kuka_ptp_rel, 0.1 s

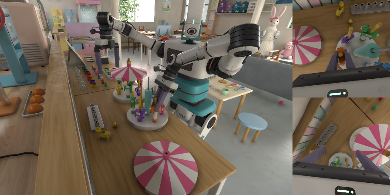R joints 123 37 -103 82 -65 101 -67, 490 -217 269, 0 0 -100, -93 -38 0, 128. L joints 127 28 -117 135 -97 64 98, 384 87 118, 40 -6 -91, -14 -99 0, 24. Torso joints 298. Base. Camera 826 596 549, -53 -70 -48, -81 59 2

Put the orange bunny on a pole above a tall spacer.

R: PTP_REL {A1 -0.02, A2 -0.02, A3 -0.01, A4 -0.05, A5 -0.01, A6 0.00, A7 -0.03}
L: GRIP(0.0)
